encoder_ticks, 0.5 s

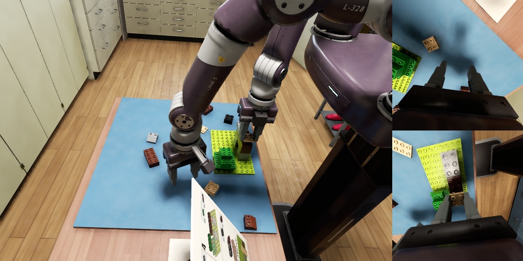R joints -43 26 53 89 -2 11 -46, 301 30 999, 1 0 -100, -100 -1 -1, 31. L joints -4 61 14 83 0 22 -61, 491 157 962, -1 0 -100, 91 42 -1, 52. Torso joints 919. Base. Camera 495 541 1495, -5 -72 -69, -100 0 7
1564,2348,2646,3065,2029,2174,1520,31,1998,2745,2211,2992,2048,2297,1355,52,919,0,0,2048

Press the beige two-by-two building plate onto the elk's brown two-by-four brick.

1564,2354,2646,3062,2045,2172,1502,1,1997,2743,2212,2994,2045,2294,1358,52,919,0,0,2048
